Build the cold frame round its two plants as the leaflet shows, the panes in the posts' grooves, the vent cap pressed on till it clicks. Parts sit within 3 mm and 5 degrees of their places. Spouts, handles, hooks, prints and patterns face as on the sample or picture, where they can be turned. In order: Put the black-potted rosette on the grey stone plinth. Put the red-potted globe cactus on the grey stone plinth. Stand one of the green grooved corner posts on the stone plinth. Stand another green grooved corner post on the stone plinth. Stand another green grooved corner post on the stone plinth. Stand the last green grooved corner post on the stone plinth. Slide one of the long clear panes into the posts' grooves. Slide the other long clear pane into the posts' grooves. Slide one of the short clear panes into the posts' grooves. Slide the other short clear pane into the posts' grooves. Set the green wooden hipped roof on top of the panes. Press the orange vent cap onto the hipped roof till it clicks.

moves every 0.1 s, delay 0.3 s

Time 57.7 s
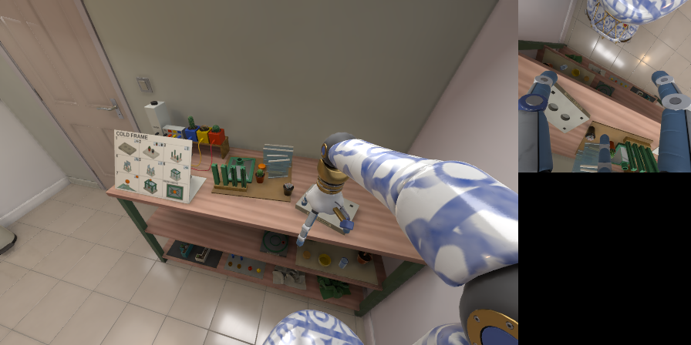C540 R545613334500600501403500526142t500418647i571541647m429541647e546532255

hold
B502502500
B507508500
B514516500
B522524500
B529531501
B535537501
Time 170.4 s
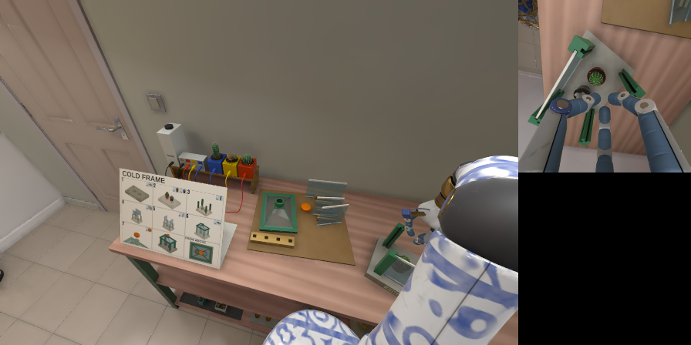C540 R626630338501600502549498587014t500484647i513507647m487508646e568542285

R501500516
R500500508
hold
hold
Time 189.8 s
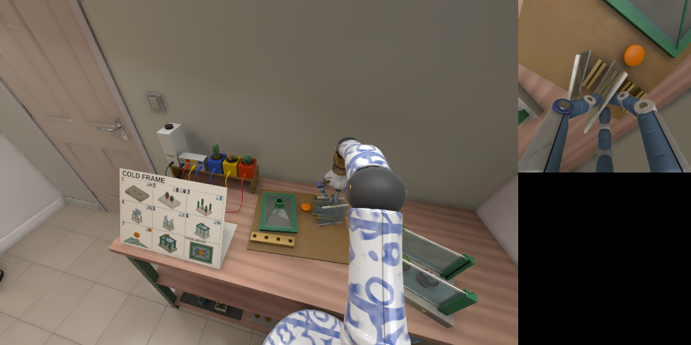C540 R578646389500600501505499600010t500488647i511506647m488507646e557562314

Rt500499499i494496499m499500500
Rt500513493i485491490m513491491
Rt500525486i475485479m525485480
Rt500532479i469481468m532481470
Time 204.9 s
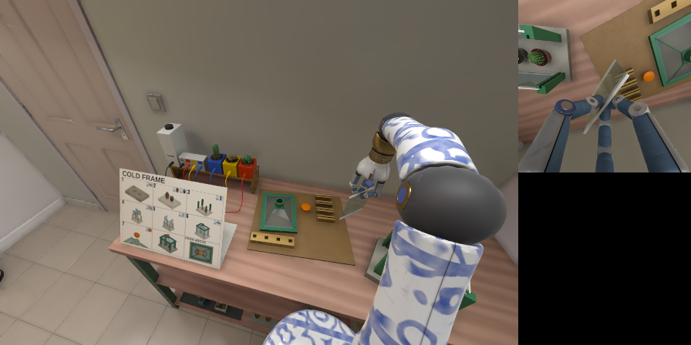C540 R593614363498600502452497588000t500490645i504504645m494504645e561542288

R532484464500483500500
R530487466500484500500
R524493472500488500500
R519498477500491500500
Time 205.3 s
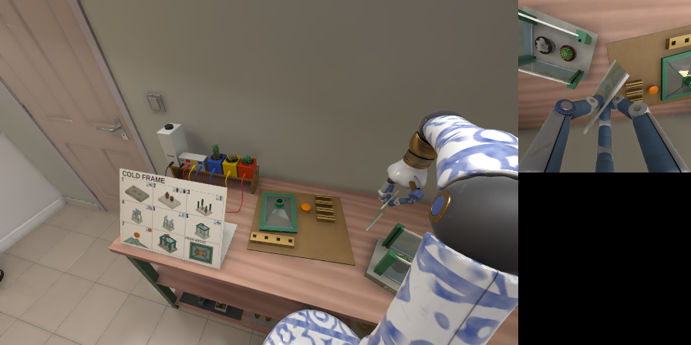C540 R607606347497600502432496573000t500490645i504504645m494504645e564539279

R512503485500495500500
R507506491
R503504496
hold
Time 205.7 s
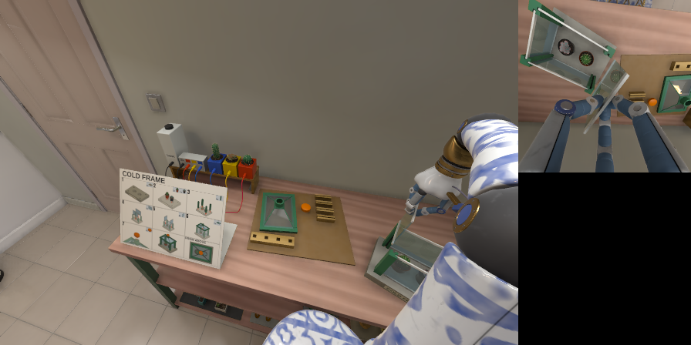C540 R614605338497600502423496563000t500490645i504504645m494504645e565538275

hold
hold
R500500500500499500500
R500502500
R499504500499499499500
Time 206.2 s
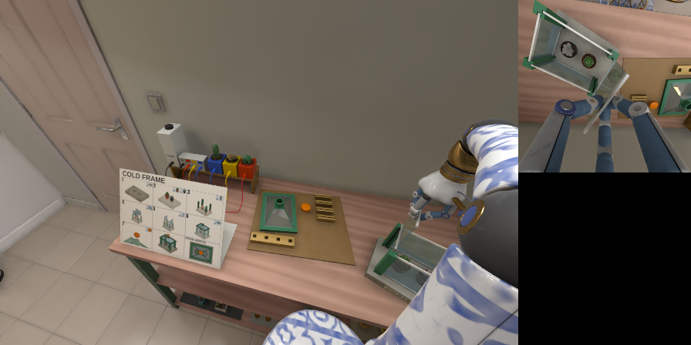C540 R616607336497600502422496563000t500490645i504504645m494504645e565537274

R499505500499498499500
R500505500499498499500
R501505499499498499500
R500503499
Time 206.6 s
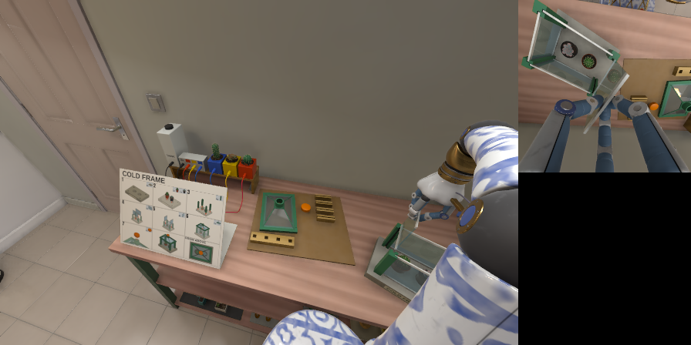C540 R615608336497600501421497561000t500490645i504504645m494504645e565537274

R499502499
R500503500
R500505500
R500504500
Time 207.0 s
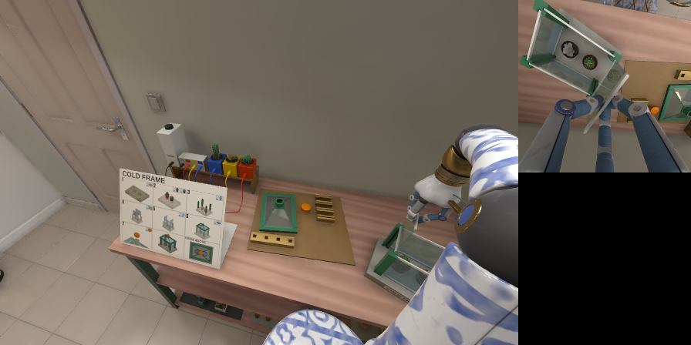C540 R615610336498600500420498560000t500490645i504504645m494504645e565537275

hold
hold
R500508500
R500517500
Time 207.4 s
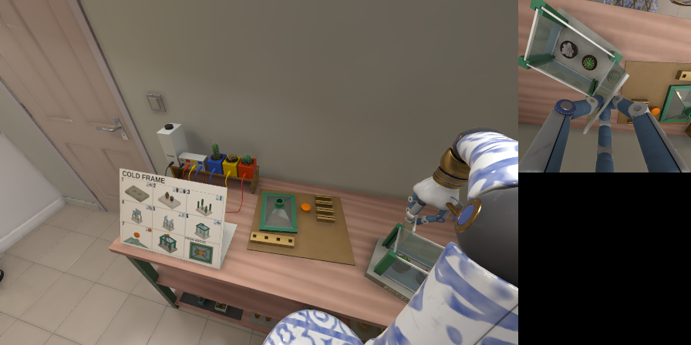C540 R615612336498600500420498560000t500490645i504504645m494504645e565538275

R500525500
R500529500
R500531499499501500500
R500532499
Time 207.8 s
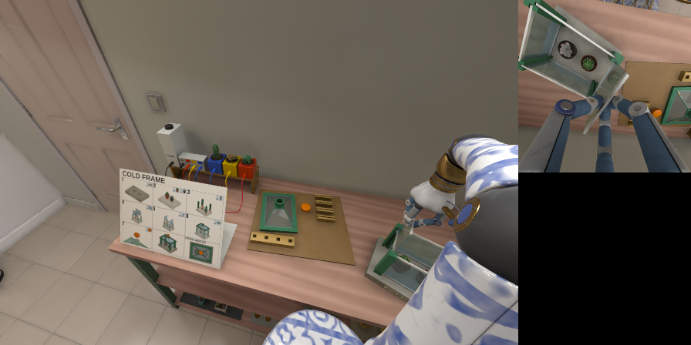C540 R616616336498600500420498560000t500490645i504504645m494504645e565538275

R500530500
R500529500e504506511
R500525500500500501500e503506510
R500520500
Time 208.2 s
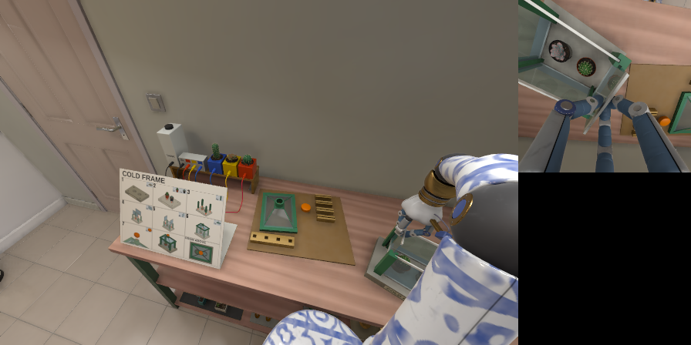C540 R616631336498600499420499561000t500490645i504504645m494504645e568540279

R500514500
R500509500
R500505499
R500501499
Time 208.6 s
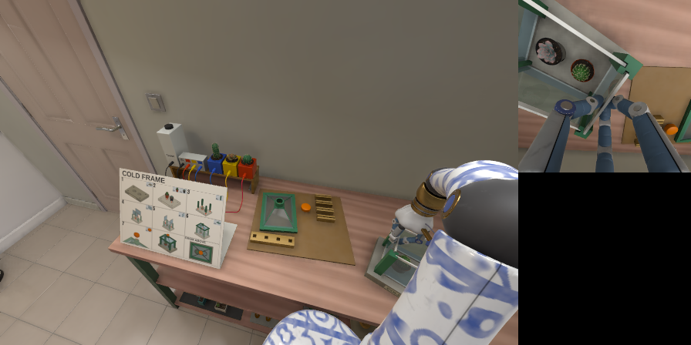C540 R616640337497600499420498561000t500490645i504504645m494504645e569542282

hold
hold
Rt500520487i476485479m524486480
R500499501t500507496i491494494m509495494
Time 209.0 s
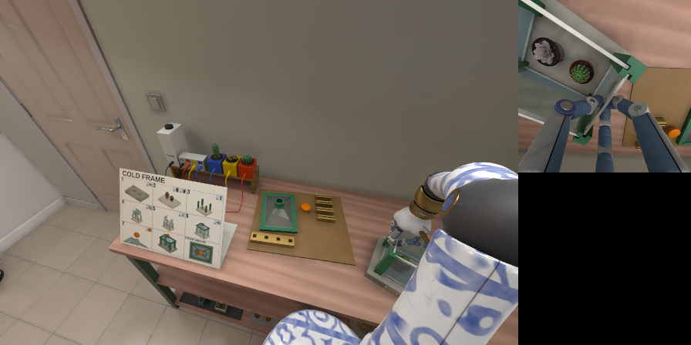C540 R616642336497600499420498561000t500490645i504504645m494504645e570542283

Rt500499500i501500500m499500500
R500499500t500499500i501501500m499501500
Rt500499500i501501500m499501500
Rt500499499i501501499m499501499
Rt500495500i506503500m495503500
Rt500492500i509504500m493503501
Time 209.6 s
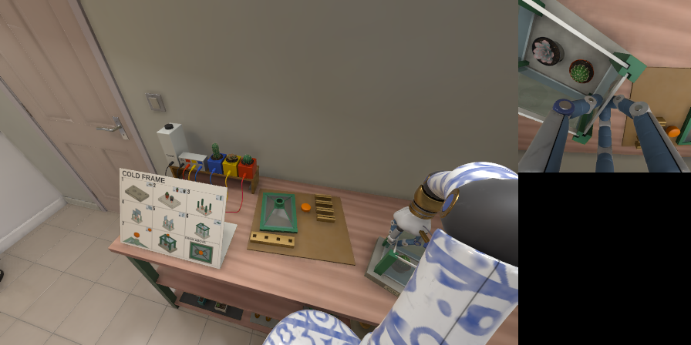C540 R616641337497600499420498561004t500487646i507506646m492505646e570542283

Rt500494501m493503502
Rt500498501i506502501m495502501
R500498500t500499501i505502501m495502501
R500488500t500493500i508504501m492505500
R499478501t500488500i512507500m488507500
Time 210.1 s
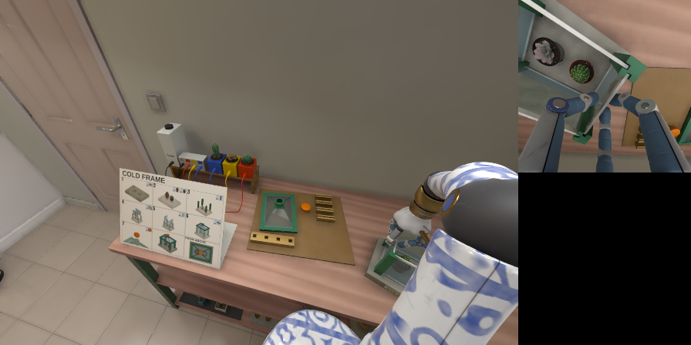C540 R616641337497600499420498561019t500480646i514509646m486508646e570542283

R496475503t500486500i513507500m487507500
R491478506500501500500i509505500
R484484510500503500500
R476489515500505499500
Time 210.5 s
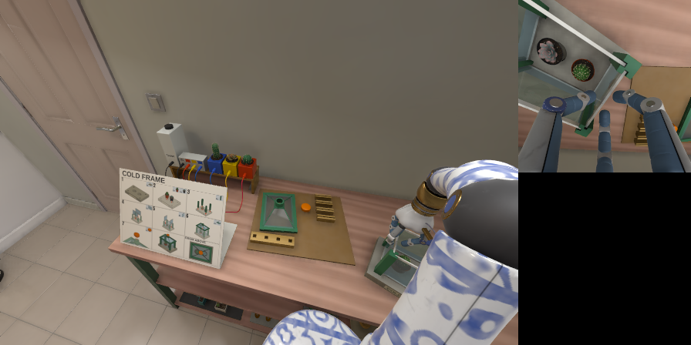C540 R616637337497600499420498561033t500475647i521512647m479512647e569541282

R469494520500506499500m499501500
R463498523499508500500
R458502526500509500500
R455506528500510500500
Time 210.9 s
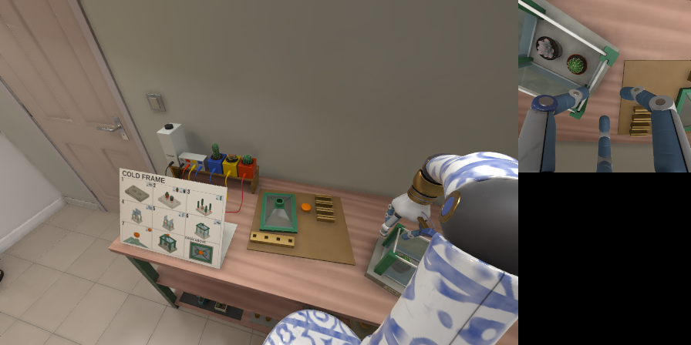C540 R608629342498600500424499565053t500465647i530517647m470517647e564539281

R454508528500510500500
R453509529500510499500
R453510529501510499500
R453511529501510500500
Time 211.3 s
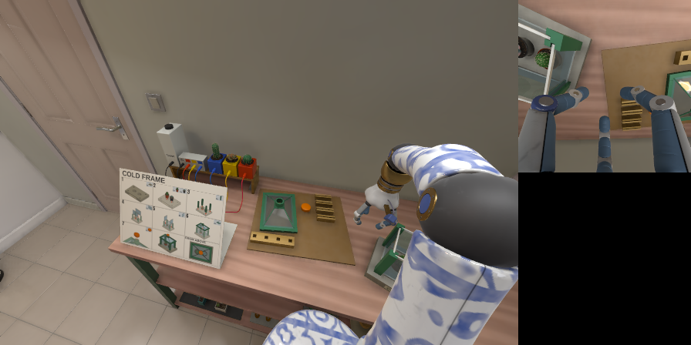C540 R590631353498600499433499574054t500465647i530517647m470517647e559540285

R454511529501510500500
R454511529500510500500
R454511528500510500500
R454511528501510500500
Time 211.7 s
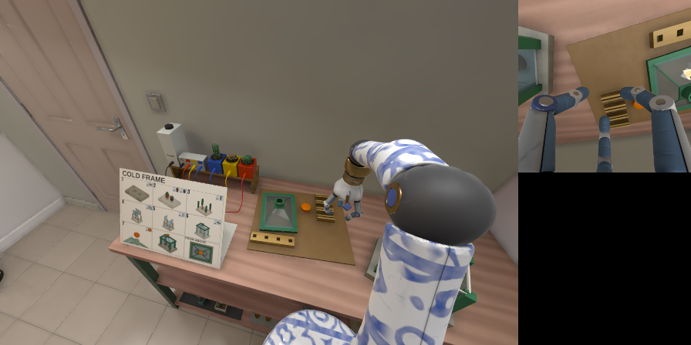C540 R571635365499600500444500583054t500465647i530517647m470517647e553544293

R454510529501510500500
R454510529501510500500
R456511528501510499500
R459510525501509499500
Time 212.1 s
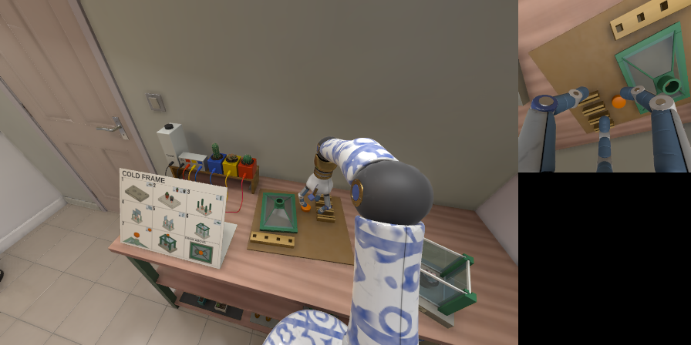C540 R551639377500600500457500590054t500465647i530517647m470517647e546550303

R465509521501507500500
R472507518501505501500
R480504513
R486503509501501500500
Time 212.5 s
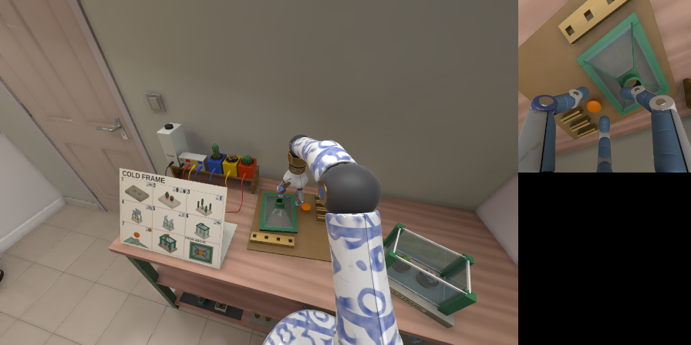C540 R534643388501600499470501595054t500465647i530517647m470518647e538559312

hold
R498500501
hold
hold
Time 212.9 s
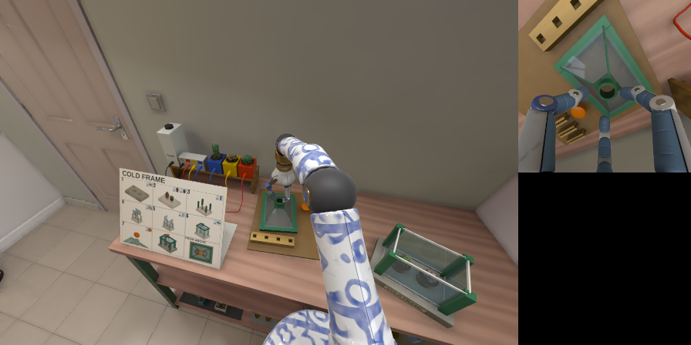C540 R526645393500600500474500596054t500465647i530517647m470518647e535564315

R501509500
R501518500
R500522500
R500520500
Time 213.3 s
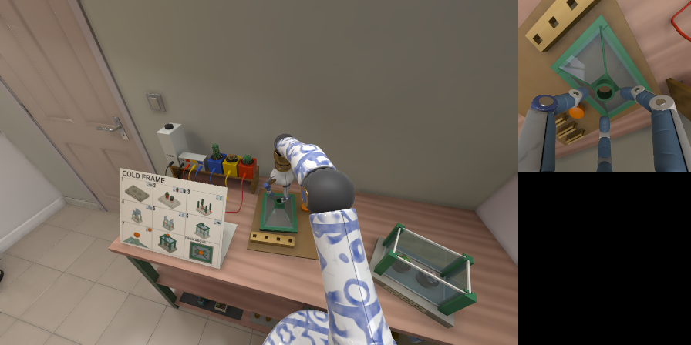C540 R526647393500600501473500596054t500465647i530517647m470518647e535564315

R500516500501500501500
R500512500
R500506500
hold
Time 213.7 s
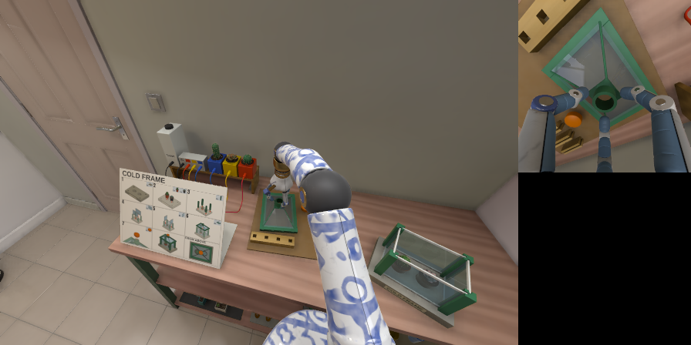C540 R526655394500600501473499596054t500465647i530517647m470518647e535566317

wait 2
R500500499
Rt500504500i497498500m503499500
Rt500506500i495497500m505497500
Rt500506500
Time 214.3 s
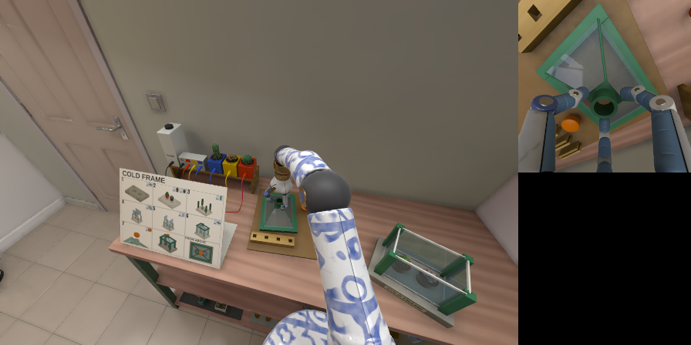C540 R526657394500600501473499596054t500465647i530517647m470518647e535567317

Rt500506500i495497500m505497500
Rt500506500i495497500m505497500
Rt500506500i495497500m505497500
Rt500506500i495497500m505497500
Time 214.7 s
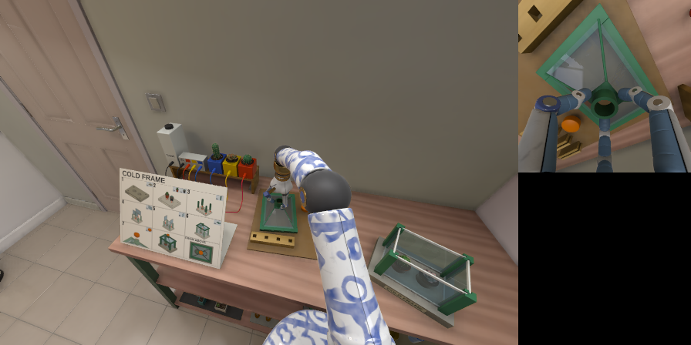C540 R526657393500600501473499596045t500470647i526515647m473516647e535567317

Rt500500499i499500500m505497500
Rt500505498i495497498m505497498
Rt500510496i489493495m511494495
R500498500t500512496i487492494m512493494
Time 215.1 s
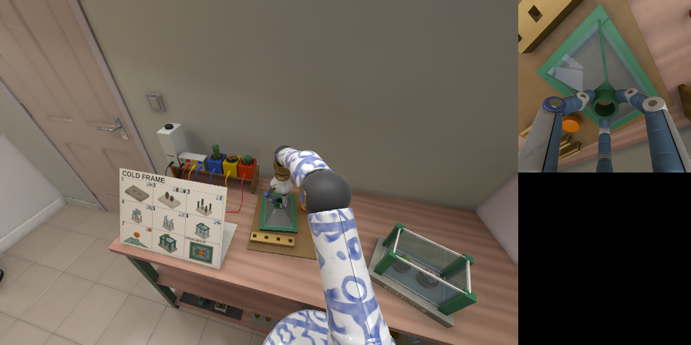C540 R526657394500600501473499596034t500475648i522513647m478513647e535567317

R501489500500499500500
R502479499t500510496
R505471497500497500500
R508468495499495500500i487492494
R513468492499493500500t500512495i485491493m513491493
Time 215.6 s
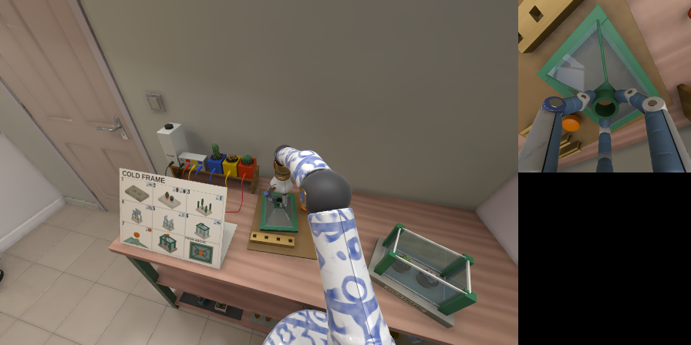C540 R526654393500600501473499596032t500477647i521512647m479513647e536565316

R517469490500492500500t500513494i483490491m515491492
R521470486500491500500t500514494m515490492
R525473484500491500500
R529475481499490500500
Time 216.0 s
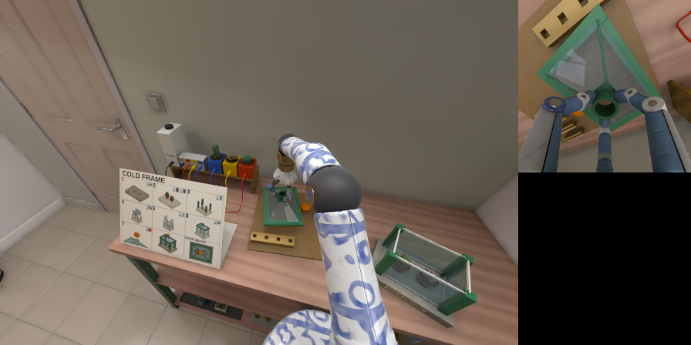C540 R529643391500600501467499594032t500477647i521512647m479512647e538561313

R535476478499489500500e512480478
R541478474500488500500
R544480471500487500500
R547483470499486500500
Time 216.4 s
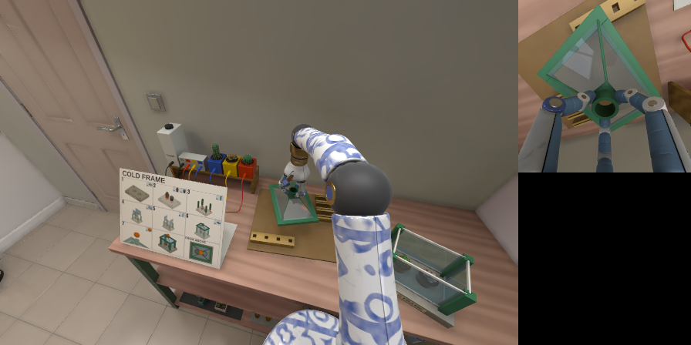C540 R541630384499600501452499588031t500477647i521512646m479512646e545550302

R548485469499486500500
R548487469499487499500
R548488468500487499500
R548488469499486500500
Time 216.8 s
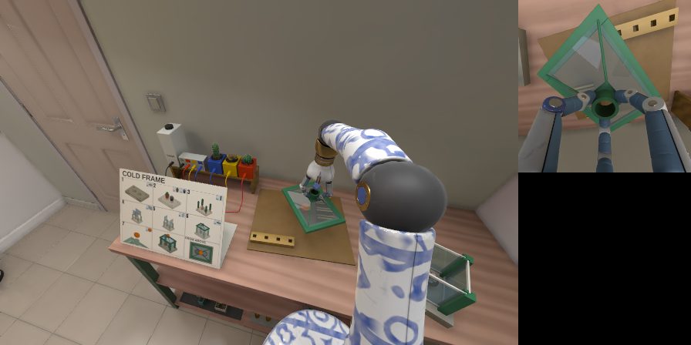C540 R557624373499600501438498579031t500477647i521512646m479512646e550544294

R549488469499486500500
R549489469499486500500
R548489468500487500500
R548489469500487500500
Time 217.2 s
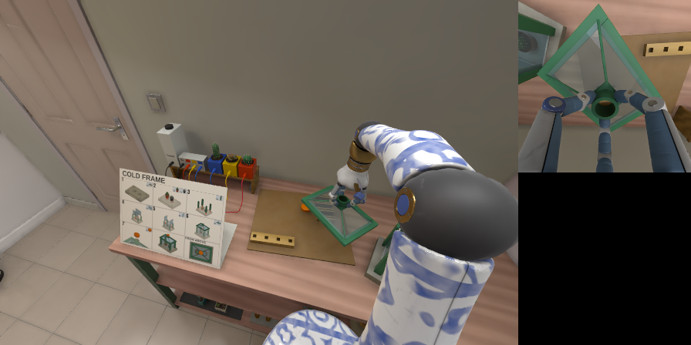C540 R579618358499600501423499563031t500477647i521512646m479512646e556538282

R548490469500487499500
R547492470499486499500
R544494470499487500500
R538497474500490500500
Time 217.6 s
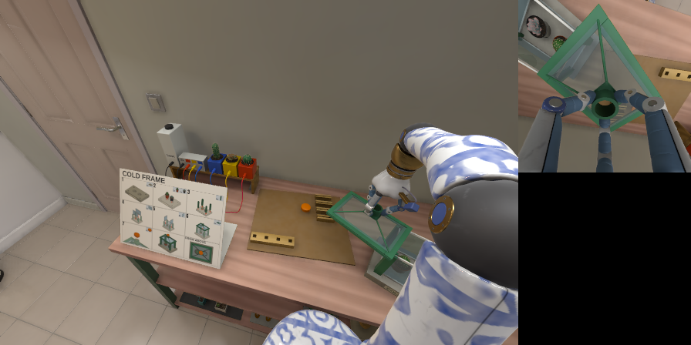C540 R597614347499600501413498549031t500477647i521512646m479512646e560537276

R531500479500494499500
R520503485500497499500
R512506491
R505505496
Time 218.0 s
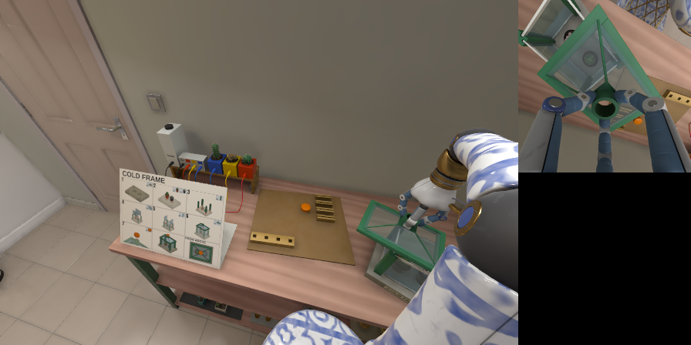C540 R615612334499600501406499533031t500477647i521512646m479512646e564537273

R501502499
hold
R500499500
hold
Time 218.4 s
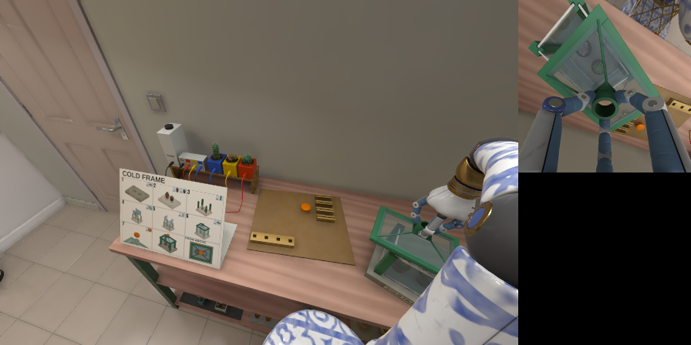C540 R621614330499600501405499531031t500477647i521512646m479512646e566537273

hold
R506501496
R513502491
R518502488500501499500
R518503488
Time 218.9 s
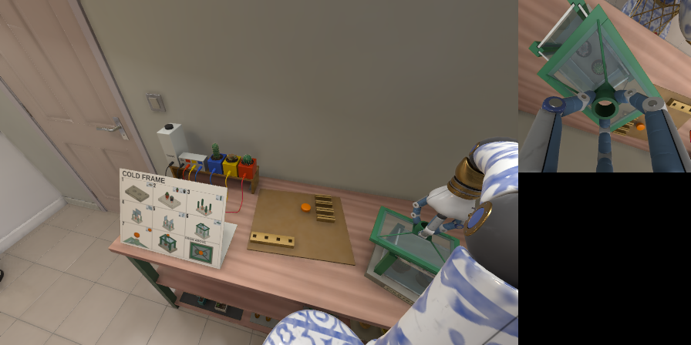C540 R622614329500600501405500531031t500477647i521512646m479512646e566537273

R517504489
R516505490500501499500
R513507492
R510509493
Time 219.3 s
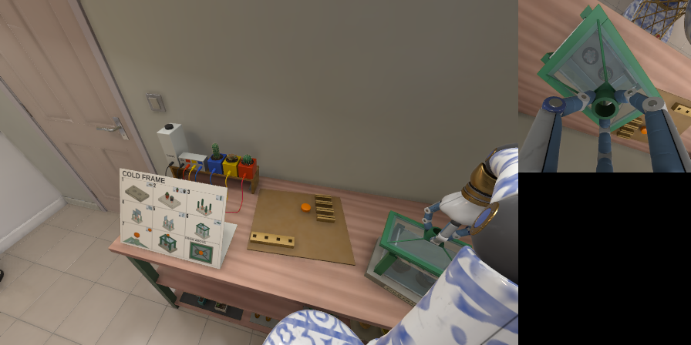C540 R629615325500600501405500531031t500477647i521512646m479512646e568538273

R506510496
R502511498
R500510500
R500509500
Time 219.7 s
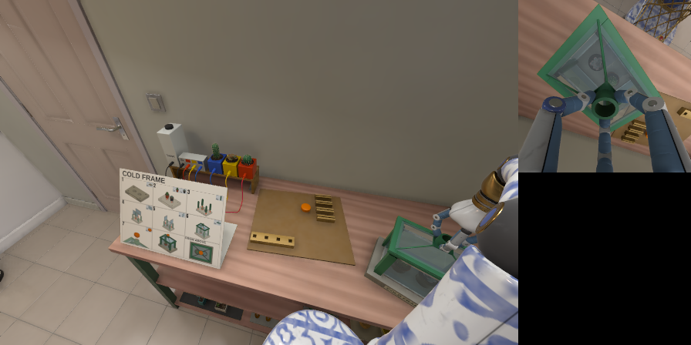C540 R634618322501600501405501532031t500477647i521512646m479512646e570539273

R500507500
R500504500
R500502500
hold
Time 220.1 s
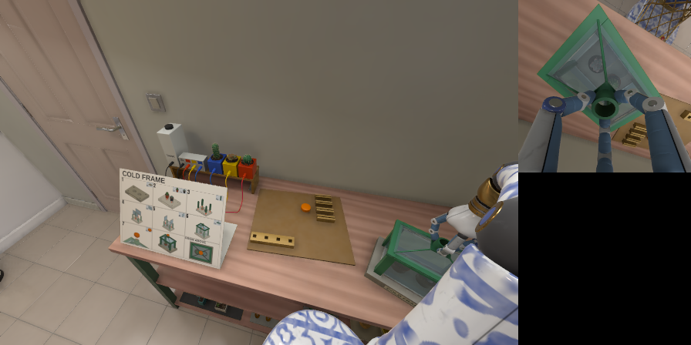C540 R634623322501600501405501532031t500477647i521512646m479512646e571539274

hold
R500500500t500510496i488492494m512492494
Rt500503499i496497499m504497499
R500499500t500499500i501500500m499500500
Rt500499500i501501500m499501500
R500500500t500499500i501501500m499501500
Rt500498500i502501500m498501500
Rt500494500i505503500m495503500
Rt500490500i508505500m492504500
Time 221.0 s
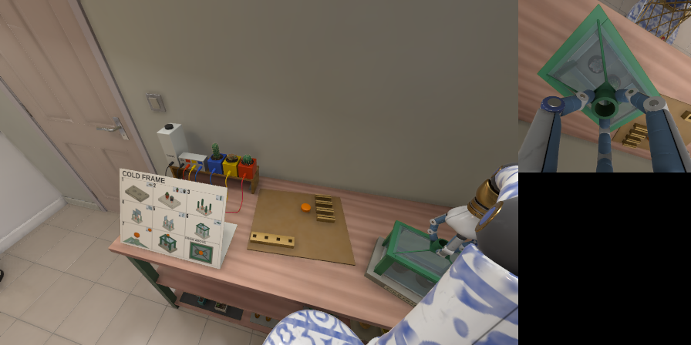C540 R634623322501600501405501532036t500475647i523513647m477513647e571539274

Ri506503500
Rt500495500m496502500
hold
R500498500t500499500i502501500m498501500
R500488500t500498500
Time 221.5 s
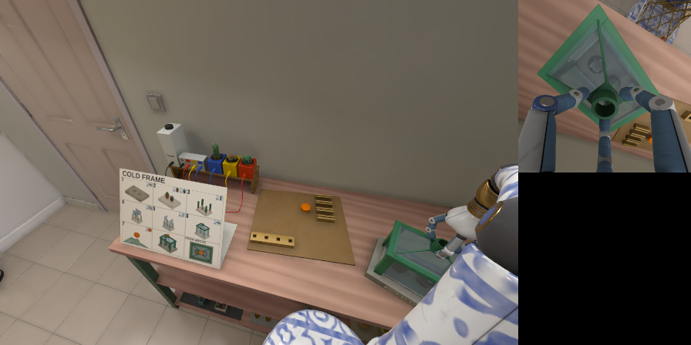C540 R634623322501600501405501532053t500465647i530517647m470517647e571539274

R499478502
R494477506500502500500i501501500
R489483511500503500500
R482491518500505500500
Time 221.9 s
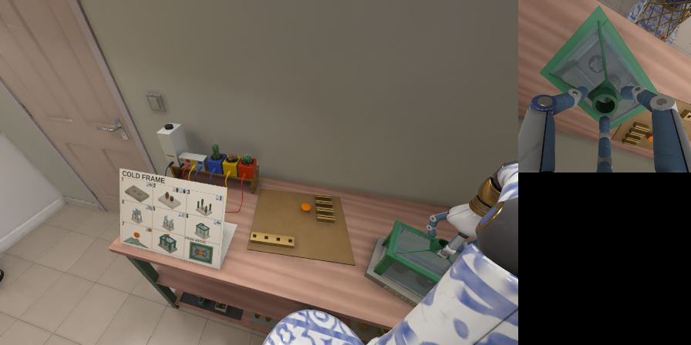C540 R634619322501600501405501532057t500463647i531518647m468518647e571539274

R475497523500508500500
R468504530500511500500
R463509536500513501500
R460514539500514501500
